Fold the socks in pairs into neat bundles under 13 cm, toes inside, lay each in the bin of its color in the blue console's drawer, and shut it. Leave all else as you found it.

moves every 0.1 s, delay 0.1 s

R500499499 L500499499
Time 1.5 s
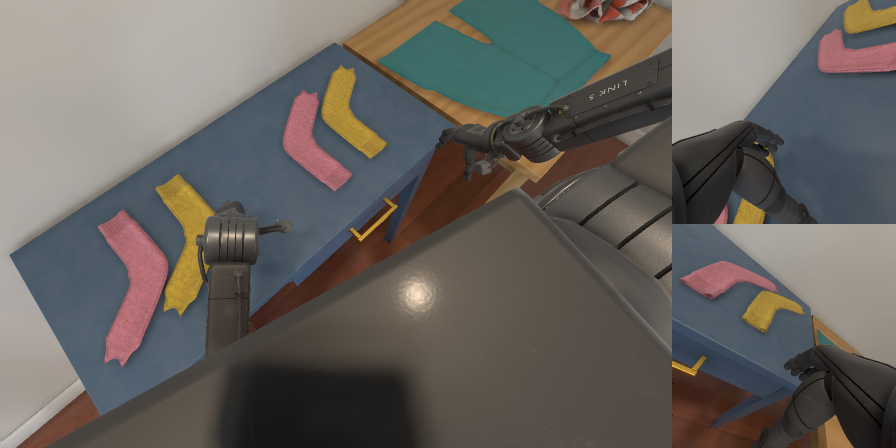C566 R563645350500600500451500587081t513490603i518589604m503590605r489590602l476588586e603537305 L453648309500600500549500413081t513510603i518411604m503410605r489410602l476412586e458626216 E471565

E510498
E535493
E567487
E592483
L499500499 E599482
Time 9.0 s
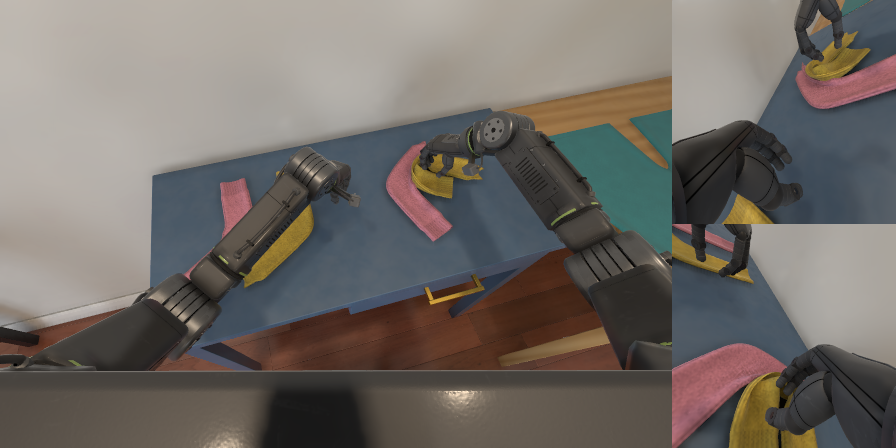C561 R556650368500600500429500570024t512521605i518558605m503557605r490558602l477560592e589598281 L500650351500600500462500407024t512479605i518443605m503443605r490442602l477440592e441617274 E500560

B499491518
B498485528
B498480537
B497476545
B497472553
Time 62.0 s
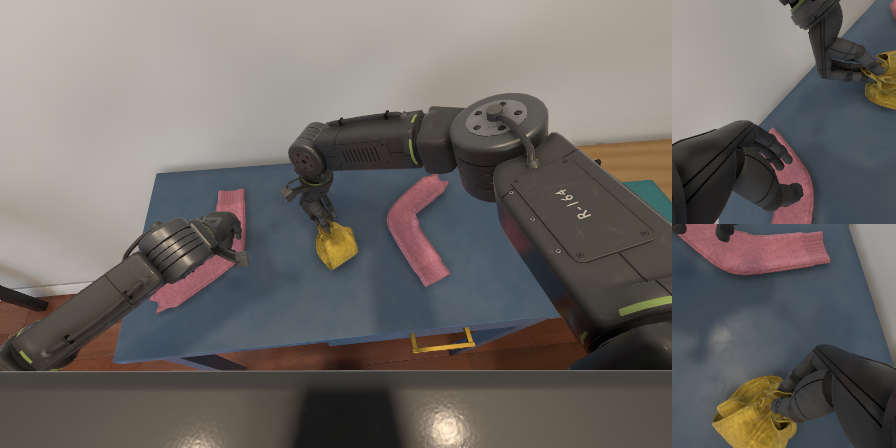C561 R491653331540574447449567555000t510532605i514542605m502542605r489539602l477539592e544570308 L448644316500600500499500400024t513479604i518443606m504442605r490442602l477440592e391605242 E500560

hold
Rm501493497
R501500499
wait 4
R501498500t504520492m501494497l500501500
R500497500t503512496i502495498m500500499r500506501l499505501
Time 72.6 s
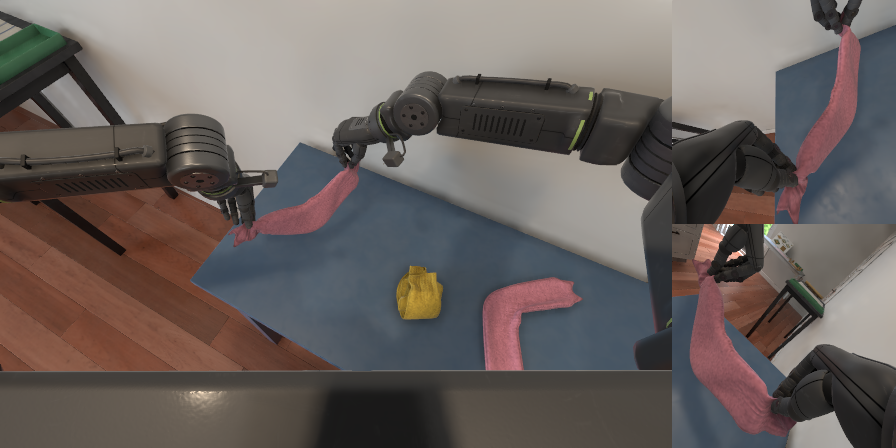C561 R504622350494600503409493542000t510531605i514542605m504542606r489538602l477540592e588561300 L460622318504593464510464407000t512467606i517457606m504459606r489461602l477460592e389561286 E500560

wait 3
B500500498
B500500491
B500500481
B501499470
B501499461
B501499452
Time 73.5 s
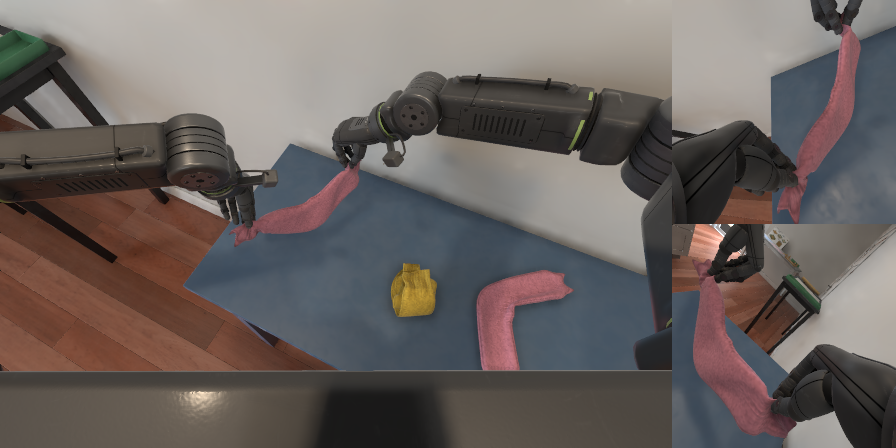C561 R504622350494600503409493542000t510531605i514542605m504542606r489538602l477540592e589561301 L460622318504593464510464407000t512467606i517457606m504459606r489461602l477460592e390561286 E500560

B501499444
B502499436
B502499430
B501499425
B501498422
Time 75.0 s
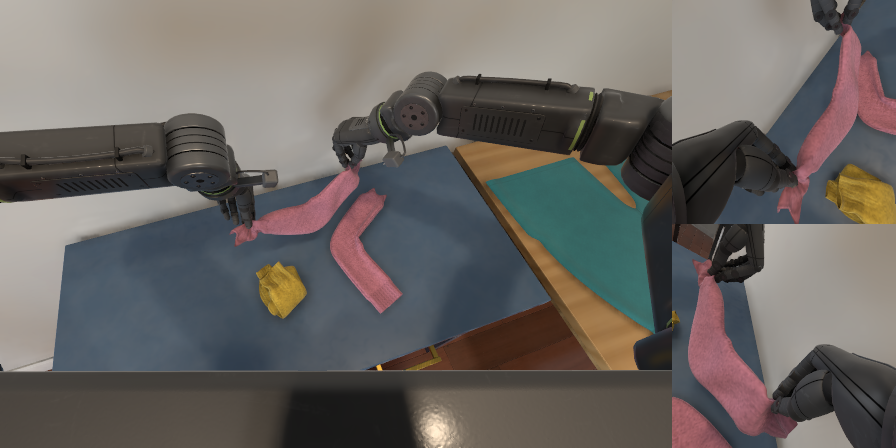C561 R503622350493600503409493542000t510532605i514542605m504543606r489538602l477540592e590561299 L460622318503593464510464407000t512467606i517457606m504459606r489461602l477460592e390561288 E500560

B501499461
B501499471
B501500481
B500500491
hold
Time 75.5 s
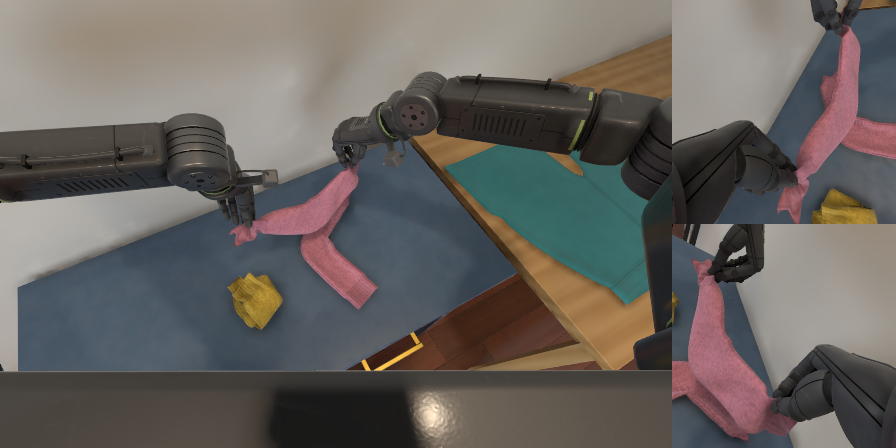C561 R503622350493600503409493542000t510532605i514542605m504543606r489538602l477540592e588561300 L460622318503593464510464407000t512467606i517457606m504459606r489461602l477460592e389561286 E500560

hold
hold
hold
hold
hold
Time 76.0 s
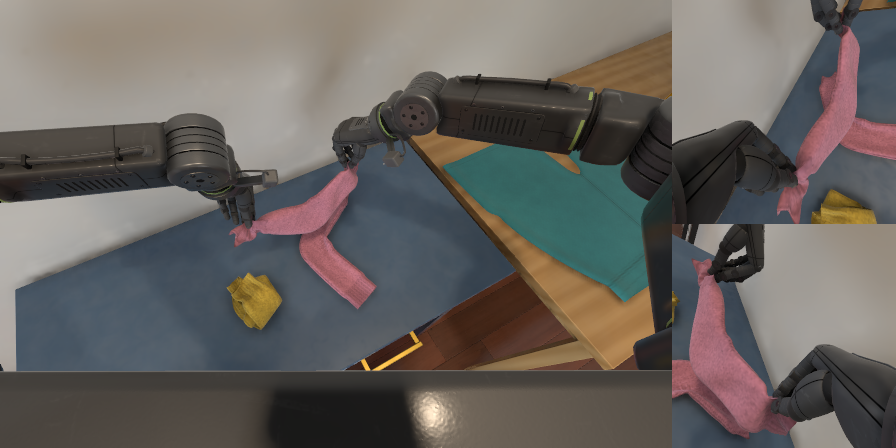C561 R504622350494600503409493542000t510532605i514542605m504543606r489538602l477540592e588561301 L460622318504593464510464407000t512467606i517457606m504459606r489461602l477460592e389561286 E500560

hold
hold
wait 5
R503499494499505499500 L499499502500505501500e501495502
R507499488498510498500 L497499506501511502500e501488503
R511499479497518496500 L495499513502520503500e502479505
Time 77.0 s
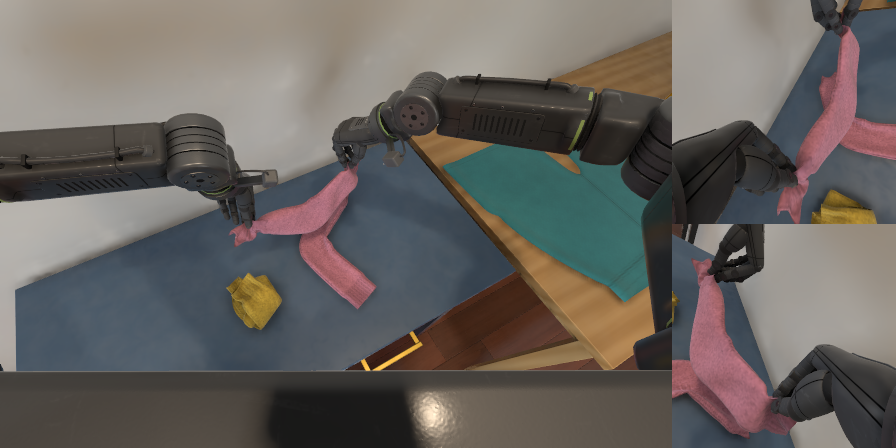C561 R504622349494600503410494544000t510532605i514542605m504543606r489538602l477540592e589561300 L460622318502593464508464407000t512467606i517457606m504459606r489461602l477460592e389560286 E500560

R513500471495525495500 L495499518503527503500e503480505
R513500466494529494500 L496499521503532504500e503484505
R512499465494532495500 L497499523503534504500e504490505
R509499464493532496500 L499499524504534504500e504494505
R507498465493533496500 L502499524504534503500
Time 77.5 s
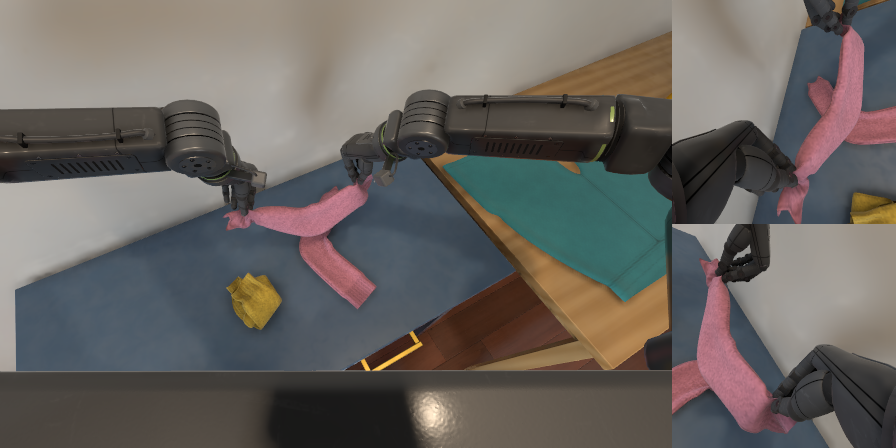C561 R509622338501600497430503571000t510532605i514542605m504543606r489538602l477540592e594560297 L457622326485594469475467409000t512467606i517457606m504459606r489461602l477460592e390554288 E500560

R504498464492533497500 L506499524505535503500
R501499464492533497500 L509499524505535502500
R498500464491533498500e486501509 L511499523505535502500
R496500465491532498500e479490514 L514499522506535502500
R493500466491532499500e475482517 L516499521506534501500
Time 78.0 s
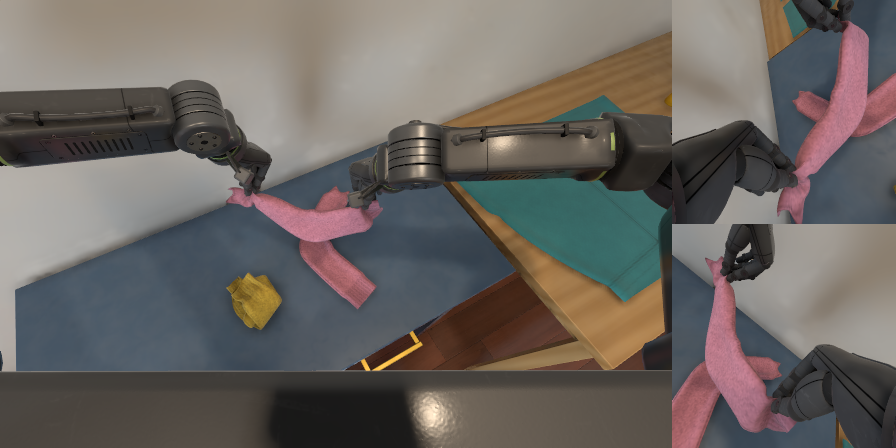C561 R510622324500599485467514593000t510532605i514542605m504543606r489538602l477540592e591561299 L460622336471595485437470428000t512467606i517457606m504459606r489461602l477460592e394554292 E500560

R491499467491532499500e472479518 L518499519506534501500
R489499469491533500500e469479518 L520499518506534500500
R487500470491533501500e465476518 L523500516506535500500
R486500473492533502500e464478516 L525500514506535499500
R484501474492533503500e463479514 L527500512506535499500e512502509
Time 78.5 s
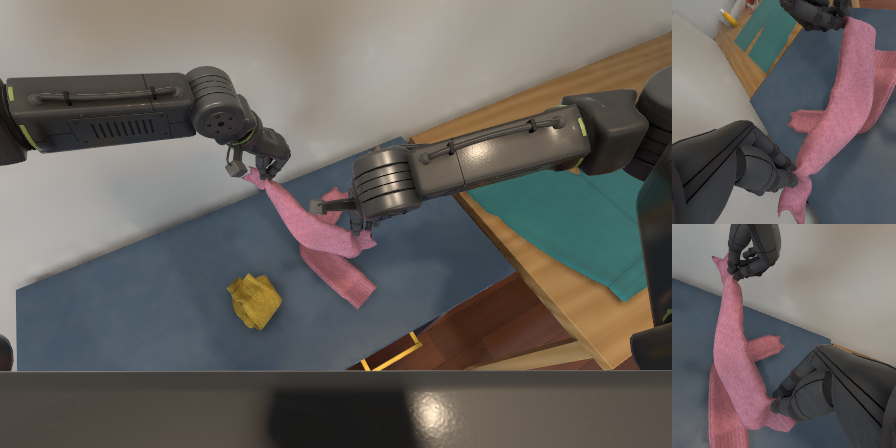C561 R505622312491596475508525596000t510532605i514542605m504542606r489538602l477540592e579553306 L467622344468595506412473462000t512467606i517457606m504459606r489461602l477460592e400554296 E500560

R482506476492533503500e462484512 L528506509506534498500e519511512
R481514478492532504500e462488511 L528514507505534498500
R481524482493530504500e461495509 L527524504505531498500
R483533486494527504500e462501507 L525533502504528498500
R486542490496522504500e469513506 L521542500504522498500
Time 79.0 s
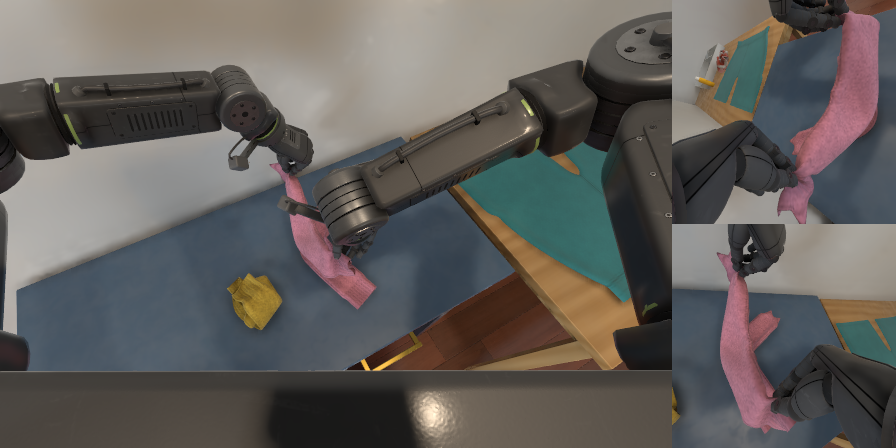C561 R497628303475593473545536582000t510532605i514542605m504542606r489538602l477540592e564550310 L478628348478594525403477502000t512467606i517457606m504459606r489461602l477460592e407560301 E500560

R492545493497516503500 L518546500503517498500
R505544498498510502500 L521545502502511499500
R520541502 L528541503
R531538504 L534538505
R536536505 L537536506e543523508
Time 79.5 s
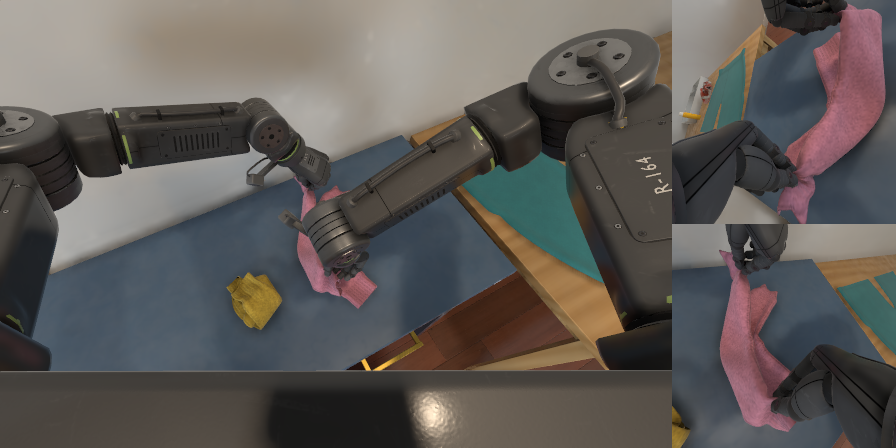C561 R498643302468591474558541571000t510532605i514542605m504542606r489538602l477540592e563557310 L487643350485594531405478520000t512467606i517457606m504459606r489461602l477460592e418570303 E500560

R535535504e530524490 L535534506e543522506
R531533502e528526489 L530532505e540521503
R524529500e523525490 L523528503e533519501
R516523499e517522491 L516523501
R509515499e511517493 L509514500
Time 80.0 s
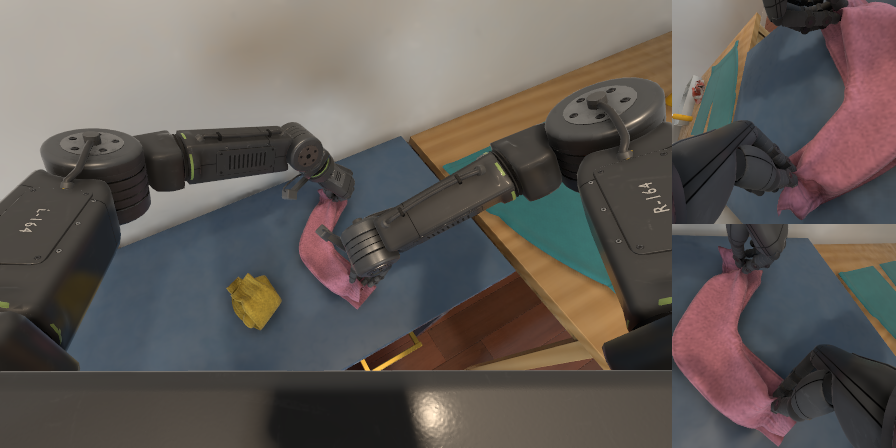C561 R509657304467591474558541571000t510532605i514542605m504542606r489538602l477540592e572567306 L498657352485594531405478520000t512467606i517457606m504459606r489461602l477460592e431579305 E500560

Re506509496 L504507500
hold
R500500498
hold
hold
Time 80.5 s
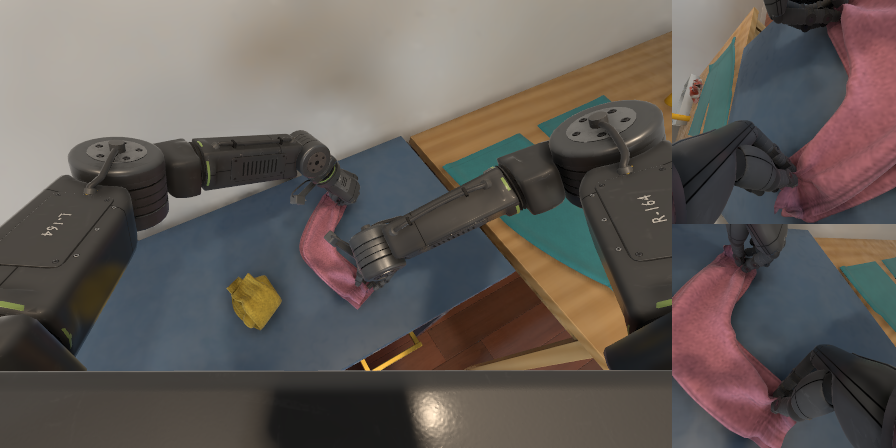C561 R511660304468591474558541571000t510532605i514542605m504542606r489538602l477540592e573569305 L500660352485594531405478520000t512467606i517457606m504459606r489461602l477460592e433580304 E500560

R500498499t504519493i502490496m500496498r500502501l500502500 L500498499t503480492i500509496m500504497r500498500l499498500
R500497499t503505497i503501499m500506499r499511501l498510501 L500497499t502496497i501495500m499492499r499487501l498490501
Rt502490499i503516501m500513500r500518501l499519501 L500496499t501514499i501481500m500482500r499480501l499476501
R500496499t501484500i501520501m500516500r499520500l500519500 L500496499500499500500t501521499i501476500m500480500r499476500l500476500
R501490499501498500500t501483500i501518499m500515500r501514499 L500491499499496500500t501522499i500479498m500485499r501484499
R503483500502494499500t500490500i500508499r501508499l501508499 L500485500498491499500t500512499i500490498m500490499r501490499l501492499
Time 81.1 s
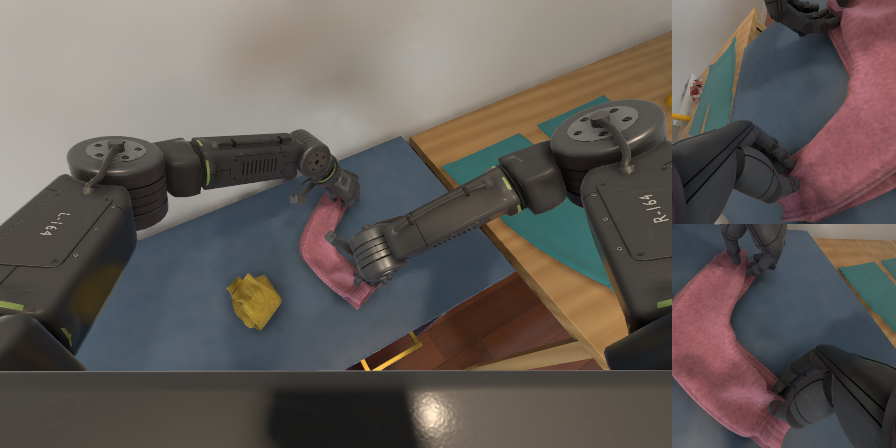C561 R511659304468591474558541571023t512522605i517558606m504556605r488557603l476559592e574569305 L500659353485594531405478520029t513481605i518439606m503441606r488439603l475437593e433579305 E500560

R507481500504486497500t500497500 L500484502497482499500t500504500i500497500l501496499
R511483500506478495500l501503500e504478503 L500486504495474498500
R514488500507472494500r500501500e503477503 L500490505494468497500
R515492500508469493500 L499492506493465496500
R516495500509468494500 L499494506494464496500
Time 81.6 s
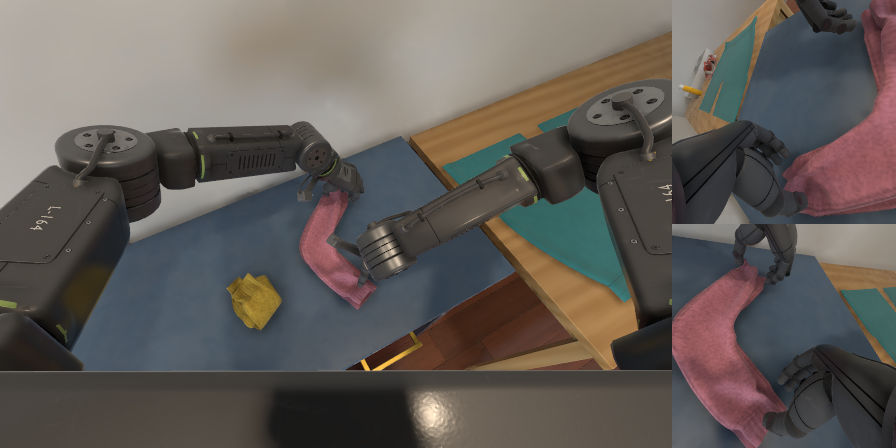C561 R515653304478594474541533585034t513516605i518563605m504563605r490563602l477565592e575561306 L500654354479596521402480493043t513488605i518433606m503434605r489433602l476431592e432576306 E500560

R516496500510468495500e518495494 L499496506494463495500
R517496500511468496500e529503488 L499497506495463495500
R517496499511468497500e537510482 L499498506495463494500
R518496499511467498500e542511477 L499498506496464494500
R518497499511468499500e543512473 L498498505496464493500
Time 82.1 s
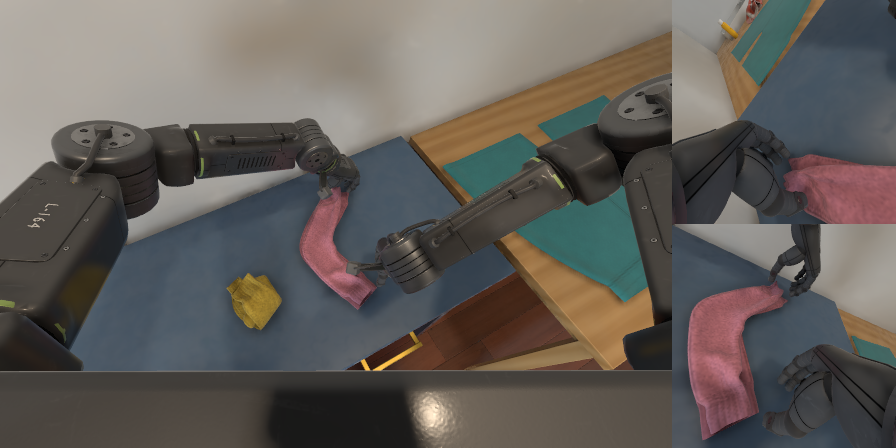C561 R521652304493598480507520598034t513516605i518563605m504563605r490563602l477565592e582560303 L500653356479598504413483453043t513488605i518433606m503434605r489433602l476431592e432575306 E500560

R517496499512468500500e546510469 L498498505497464492500
R518497499512468500500e546509465 L497498505498464492500
R518496499512468501500e547506461 L498498505498467493500
R518497499511468502500e545506457 L498498504499472494500
R517497499510471503500e539503459 L499499502500481496500
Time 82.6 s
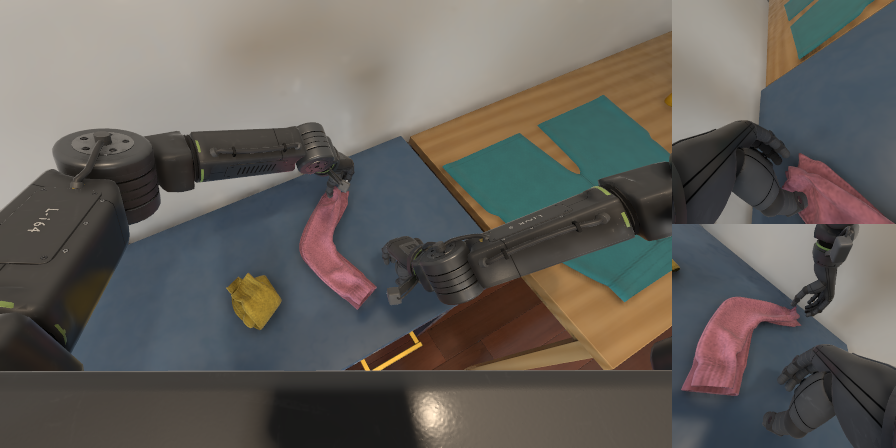C561 R528651305500600493464506593034t513516605i518563605m504563605r490563602l477565592e600564292 L499653358490599492443487419043t513488605i518433606m503434605r489433602l476431592e431578305 E500560

R515497499509475503500e532502463 L499499501500489498500
R510498499506483503500
hold
hold
hold
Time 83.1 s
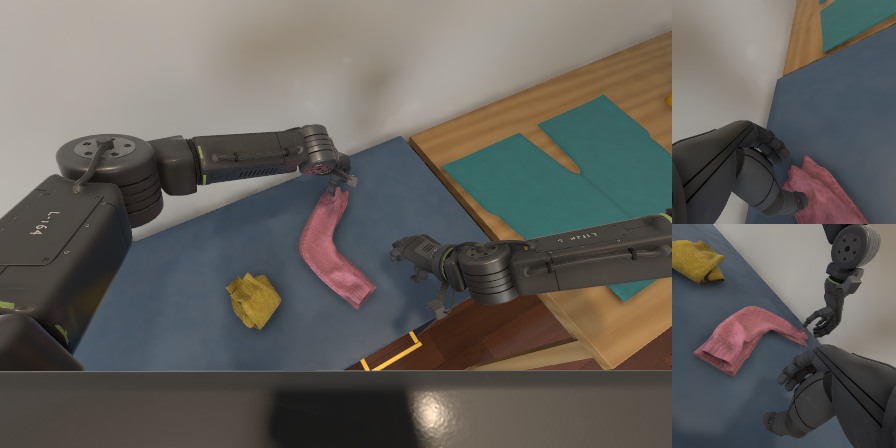C561 R533650305496600504437495578034t513516605i518563605m504563605r490563602l477565592e611565279 L499652359495599490457489410043t513488605i518433606m503434605r489433602l476431592e431579305 E500560

hold
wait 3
R499499500 L498499498
hold
hold
hold
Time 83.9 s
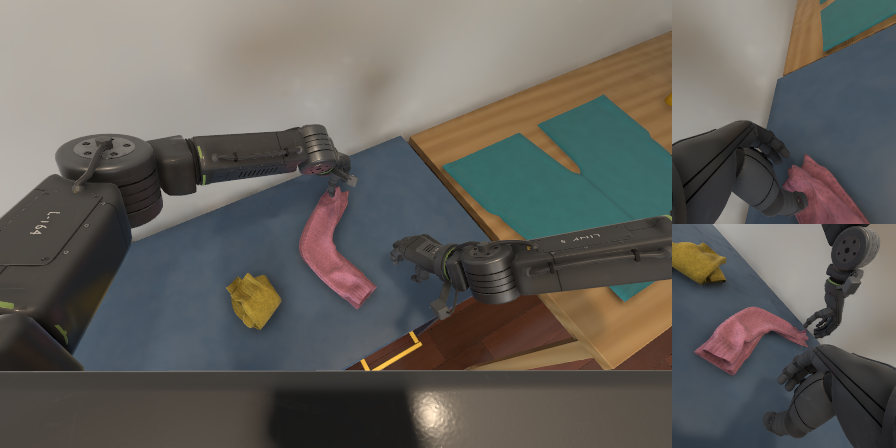C561 R533650305496600504437495578034t513516605i518563605m504563605r490563602l477565592e612565279 L499652359495599490457489410043t513488605i518433606m503434605r489433602l476431592e431579305 E500560

hold
L501507495
L502515492500500499500
L502522492e507510497
L501523494
L500520497
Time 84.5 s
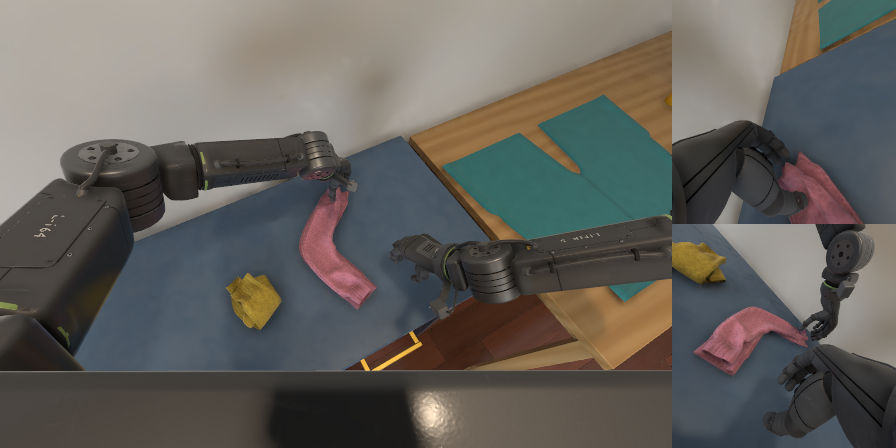C561 R533650305496600504437495578034t513516605i518563605m504563605r490563602l477565592e612565279 L500657357495599490457489410043t513488605i518433606m503434605r489433602l476431592e432581304 E500560

L500517497
L500511498
hold
hold
R499500500 Lm500499501
